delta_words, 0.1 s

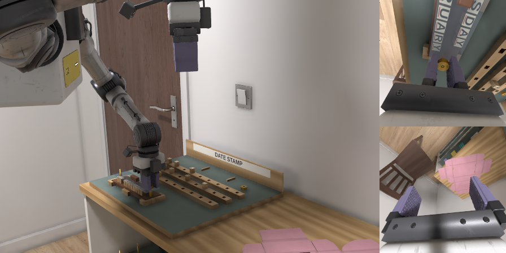R -13 113 875, 0 100 0, -5 0 100, 94. L -153 596 1491, 0 100 0, 77 0 64, 20. Base. Camera 1513, -1 26 97, 100 4 0

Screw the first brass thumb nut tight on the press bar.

R right 0 L right 1 near 1 cw 26 close 20 B500500500
